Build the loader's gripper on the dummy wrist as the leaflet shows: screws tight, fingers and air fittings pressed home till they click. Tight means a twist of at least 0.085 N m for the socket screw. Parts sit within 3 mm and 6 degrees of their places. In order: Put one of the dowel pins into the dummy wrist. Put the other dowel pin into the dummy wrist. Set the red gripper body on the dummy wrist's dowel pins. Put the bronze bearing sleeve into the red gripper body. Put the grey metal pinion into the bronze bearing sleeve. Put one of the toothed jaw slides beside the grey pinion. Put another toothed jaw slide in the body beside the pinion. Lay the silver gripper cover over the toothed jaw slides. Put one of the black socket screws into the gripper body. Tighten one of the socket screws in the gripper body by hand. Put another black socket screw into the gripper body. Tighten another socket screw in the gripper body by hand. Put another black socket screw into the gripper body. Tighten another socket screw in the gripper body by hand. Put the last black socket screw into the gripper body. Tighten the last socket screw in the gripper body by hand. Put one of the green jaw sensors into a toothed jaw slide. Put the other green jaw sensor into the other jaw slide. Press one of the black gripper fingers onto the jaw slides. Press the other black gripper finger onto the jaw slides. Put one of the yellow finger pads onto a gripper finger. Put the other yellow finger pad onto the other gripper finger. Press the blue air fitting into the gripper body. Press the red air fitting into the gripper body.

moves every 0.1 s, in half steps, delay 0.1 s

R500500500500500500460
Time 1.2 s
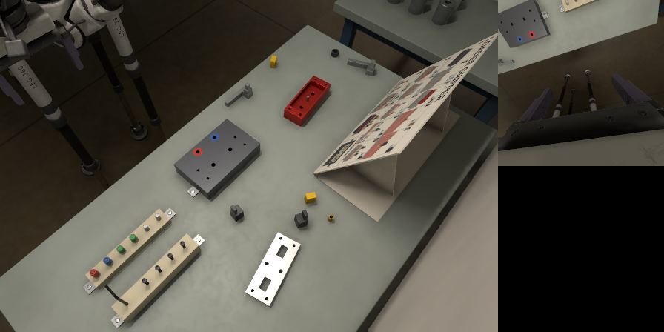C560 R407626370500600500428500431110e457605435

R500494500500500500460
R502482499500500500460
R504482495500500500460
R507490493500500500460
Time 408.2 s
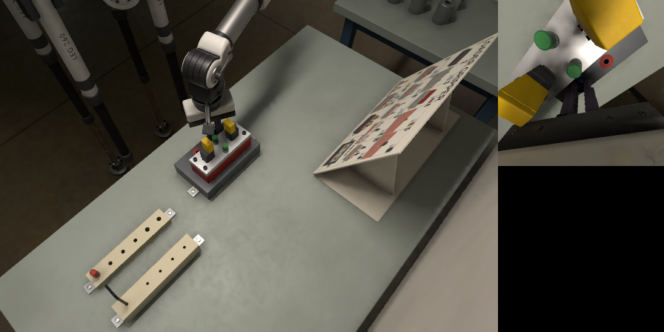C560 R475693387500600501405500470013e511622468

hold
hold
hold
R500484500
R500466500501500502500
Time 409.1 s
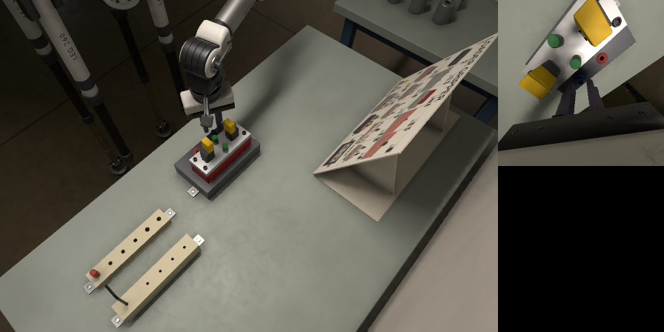C560 R475684387500600502405500470022e511617468

R471476480501496502500
R461484470500494500500
R442496458500490500500
R427502446500488500500
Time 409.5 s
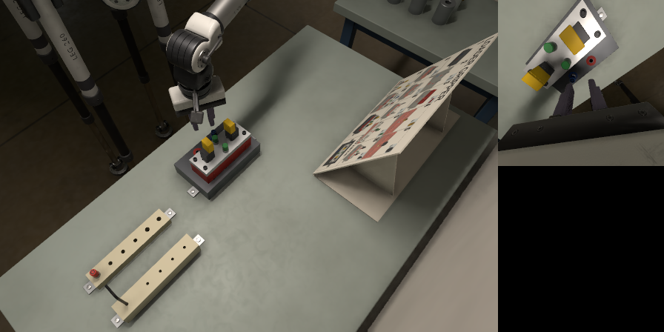C560 R468678382500600502406500466028e511613458

R420508434500486500500
R421508424500484500500
R426508414499484498500
R433508407497484499500
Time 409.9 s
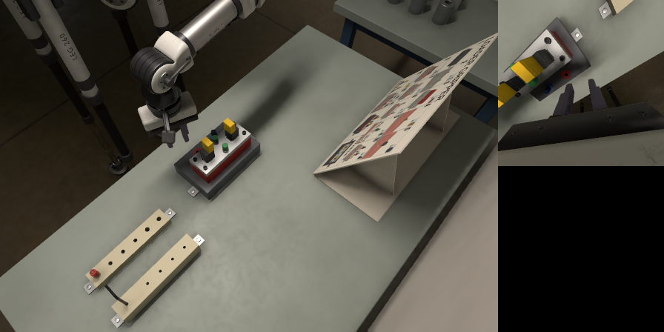C560 R452679368500600502410501456028e508612434

R440508403497484499500
R446508401498484501500
R448508400498484501500
R450508399497484499500
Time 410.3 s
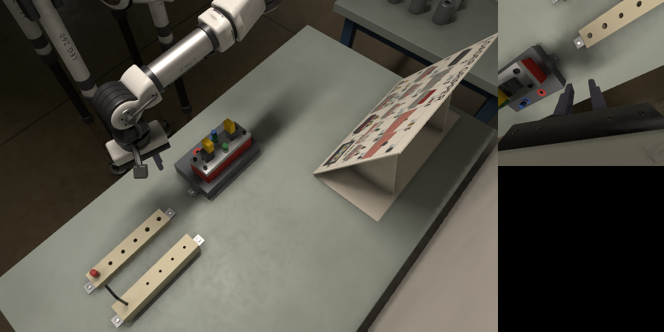C560 R440681349500600501415500447028e500613412

R450508399499484498500
R449508398499484498500
R447508399497484499500
R448508400497484499500
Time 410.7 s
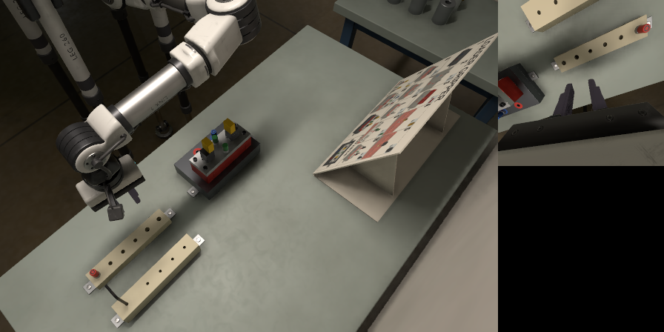C560 R431682331500600502421501438028e490615397

R452506403497486499500
R455508408497486499500
R462506420497488499500
R469504435497490499500
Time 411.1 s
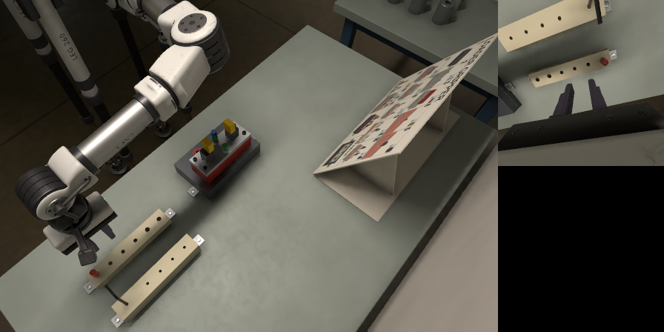C560 R421684312500600501428501430028e475618383

R479502454498492501500
R486502469
R493502485
R499500494499500498500
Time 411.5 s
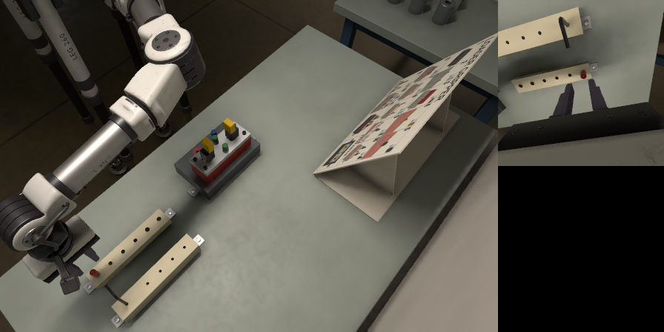C560 R415685302500600501432500426028e465620376

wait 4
R500500500
hold
hold
R500512500
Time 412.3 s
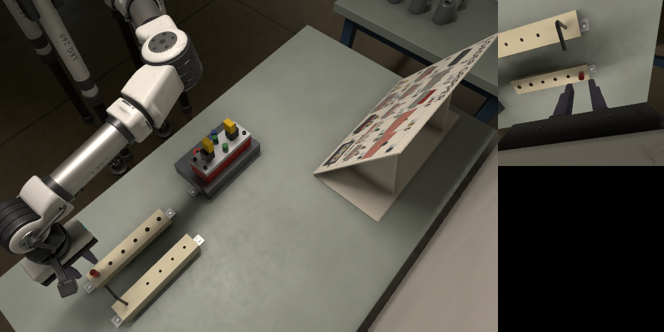C560 R415685301500600500432500426028e465620376

R500522500
R497536499
R497540499
R498542501
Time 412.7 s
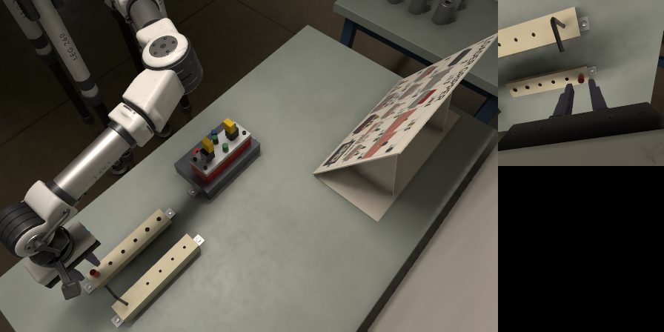C560 R415690301500600500432500426028e465622375

R500536500
R500530500
R500524500
hold
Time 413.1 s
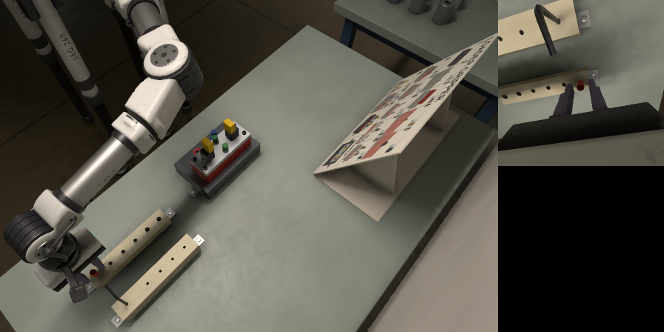C560 R415697301500600500432501426028e464626375

R500504500
hold
R500500500498500501472
hold
hold
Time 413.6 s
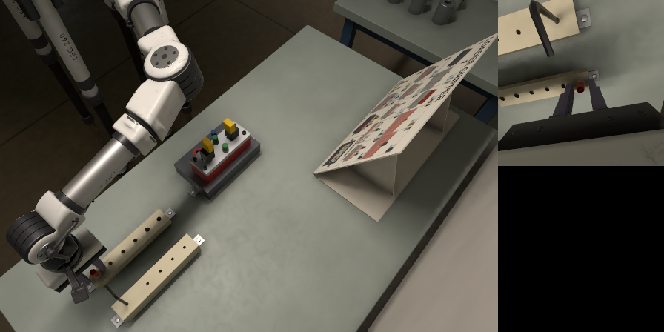C560 R415698301500600500432500426028e465627375

hold
hold
hold
hold
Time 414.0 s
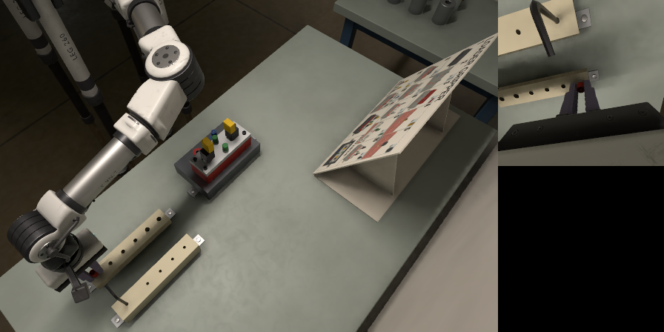C560 R415698301500600499433500426013e465627375

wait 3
R500486500
R501470502
R504458507500498500500
R509458511
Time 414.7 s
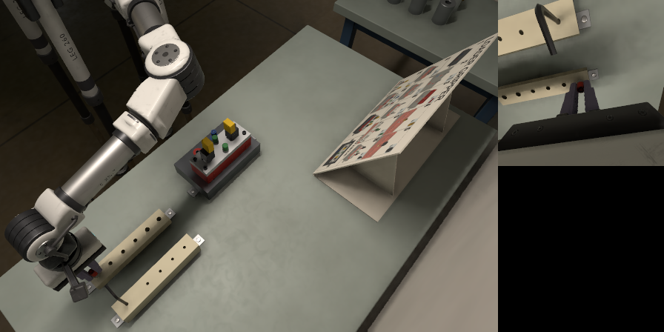C560 R415695301500600500432500426013e465625375

R515464521502496499500
R523470533502492499500
R534476552501488502500
R547482569501486502500
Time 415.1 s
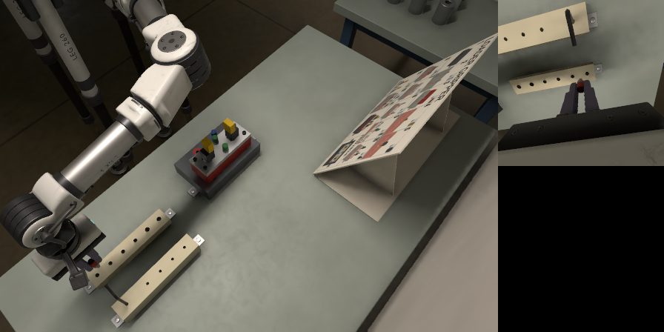C560 R418687306501600500436500423013e472619380

R556484583501484502500
R559484593500482500500
R562482593500482500500
R563482595503482501500
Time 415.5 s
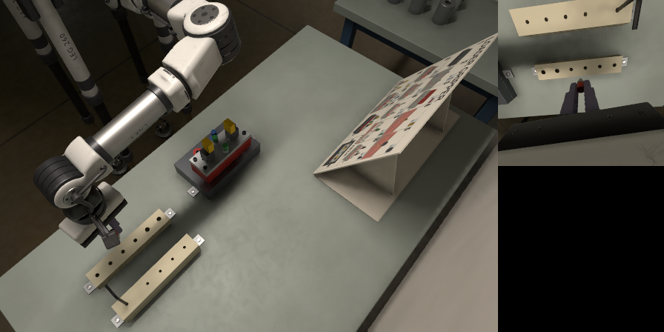C560 R428684320500600499443499417013e484616391

R563482595503480501500
R563482595503480501500
R562482593501480502500
R562482593501482502500
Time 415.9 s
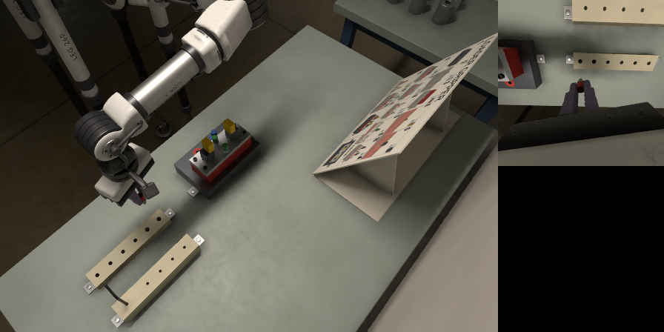C560 R441680339500600499455499411013e498611409

R561482596502482499500
R560482594502482499500
R558482586502482499500
R553486578501484502500
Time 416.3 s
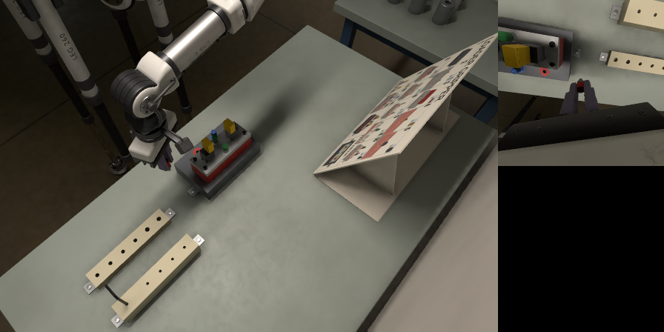C560 R454676361500600499468499405013e507606436

R542492564501486502500
R533500550501490502500
R524512535502494499500
R518522526502494499500
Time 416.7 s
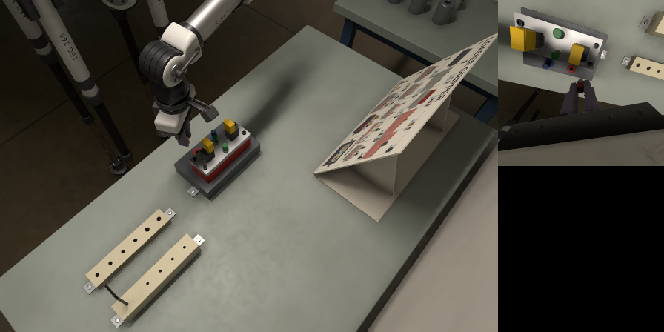C560 R462675372499600500476499403013e509606448

R512536519
R507544512
R503542505
R501532502
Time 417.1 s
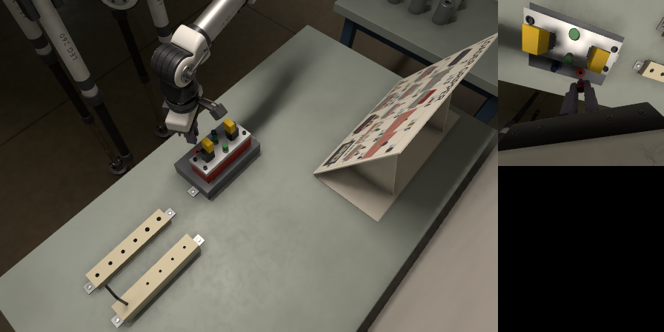C560 R465681376500600500478500402013e510608452

R500518500
hold
R500500500
hold
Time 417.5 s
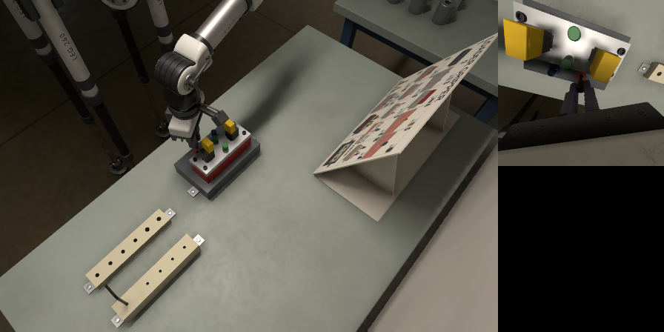C560 R465686376500600500478500402013e510610452

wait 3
R500504500498500501500
R500508500
R502510499498500501500
R502512499
R502512499
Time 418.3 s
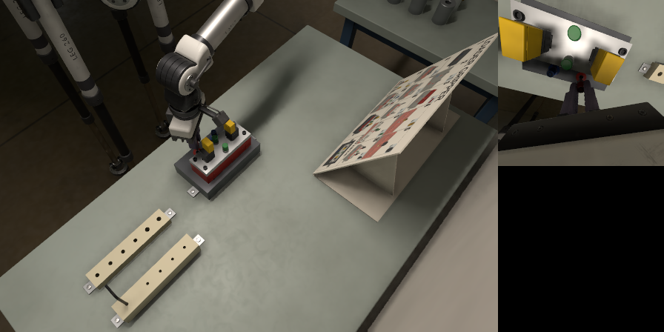C560 R465687376499600499478499402013e511611452

R500512500
R499512498
R500512500
R500512500
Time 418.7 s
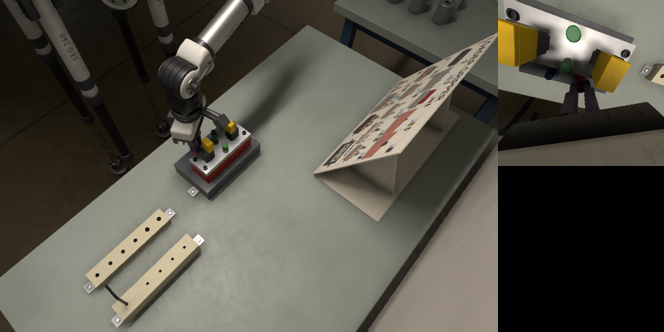C560 R465690376499600499478499402013e511613452

R500514500
R500518500
R500514500
R500510500
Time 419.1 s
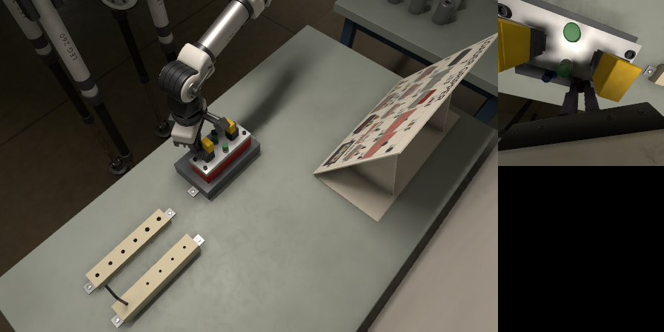C560 R465692376499600499478499402013e511614452

R500512500
R500514500
R500518500
R500524500
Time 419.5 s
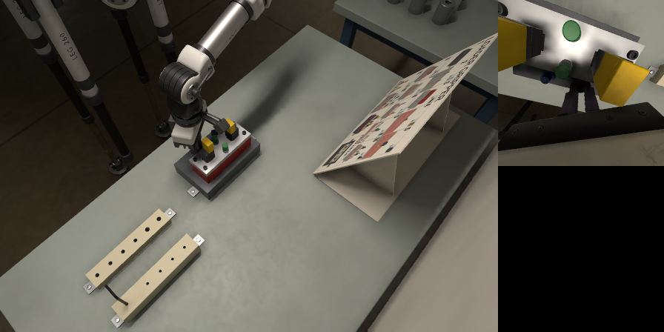C560 R465693376500600499478499402013e511614451

R500528500
R502500499
hold
hold
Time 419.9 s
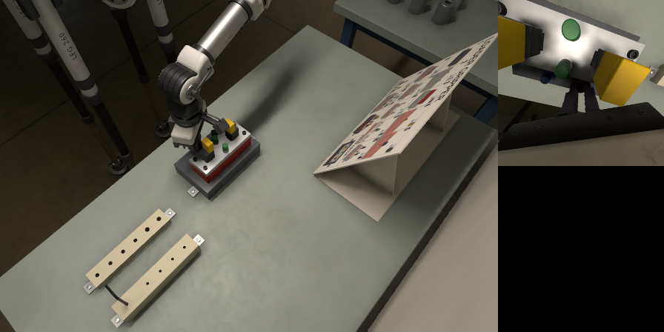C560 R465693376500600499478499402013e511614451

hold
hold
hold
R500498500
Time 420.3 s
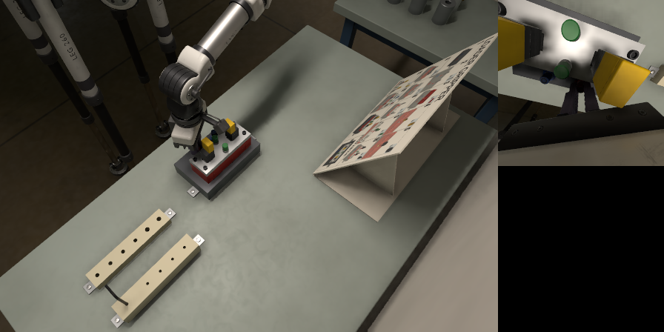C560 R465693376500600499478499402012e511614451

R500496500
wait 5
R500500500500500500500
hold
hold
hold
R500500500500500500510
hold
hold
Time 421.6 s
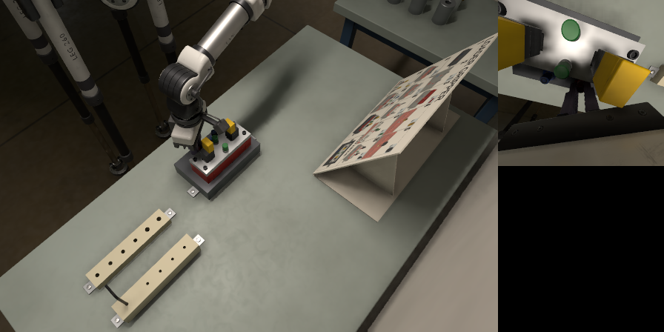C560 R465693376500600499478499402012e511614451

hold
hold
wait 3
R500484500
R500464500
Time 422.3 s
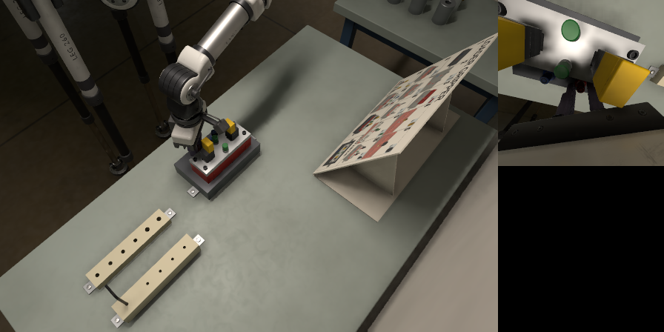C560 R465693376500600499478499402022e511614451

R502438499
R500420500
R501406502
R499400506
